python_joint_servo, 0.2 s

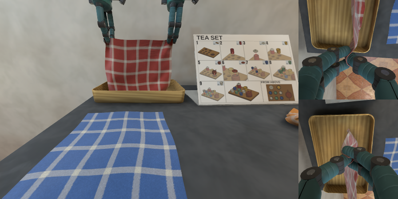R joints 127 38 -81 51 103 -97 -139, 637 -87 1041, 6 1 -100, -100 -1 -6, 0, tips 0 -3 144, 12 -1 147, -12 5 147. L joints 127 48 -85 57 -75 95 -143, 639 160 1042, 6 0 -100, -100 -1 -6, 0, tips 0 5 146, 12 -5 148, -12 -3 147. Torso joints 409. Base. Head 0 23. Camera 192 0 974, 92 0 -39, 0 -100 0
right.servo_j([2.221, 0.666, -1.408, 0.891, 1.790, -1.694, -2.431])
right.gripper.move(0.000)
right.move_thumb(0.000, -0.003, 0.144)
right.move_index(0.012, -0.001, 0.147)
right.move_middle(-0.012, 0.005, 0.147)
left.servo_j([2.223, 0.838, -1.487, 0.995, -1.305, 1.666, -2.491])
left.gripper.move(0.000)
left.move_thumb(0.000, 0.005, 0.146)
left.move_index(0.012, -0.005, 0.148)
left.move_middle(-0.012, -0.003, 0.147)
torso.move(0.409)
base.move(0.000, 0.000, 0.000)
head.move(0.000, 0.399)

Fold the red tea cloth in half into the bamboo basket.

right.servo_j([2.208, 0.657, -1.411, 0.881, 1.755, -1.647, -2.440])
right.move_thumb(0.000, 0.006, 0.140)
right.move_index(0.012, -0.009, 0.142)
right.move_middle(-0.012, -0.005, 0.143)
left.servo_j([2.209, 0.828, -1.490, 0.980, -1.331, 1.624, -2.501])
left.move_thumb(0.000, -0.008, 0.140)
left.move_index(0.012, 0.007, 0.142)
left.move_middle(-0.012, 0.007, 0.142)
head.move(0.000, 0.400)
